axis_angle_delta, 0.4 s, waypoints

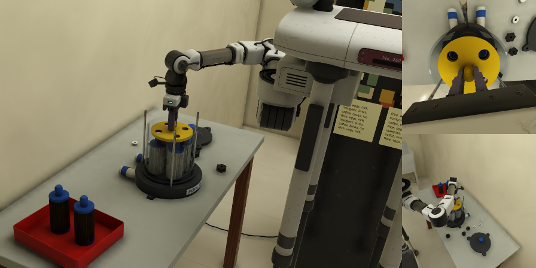R 596 -60 221, 1 0 -100, 18 -98 1, 21. Base. Camera -6 1224 880, 32 -84 -43, -91 -40 9

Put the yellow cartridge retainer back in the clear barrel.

position: 0.0 0.0 -0.5; rotation: 0.75 -0.65 -0.11 0.5; gripper: 0.1
base: 0.0 0.0 0.0
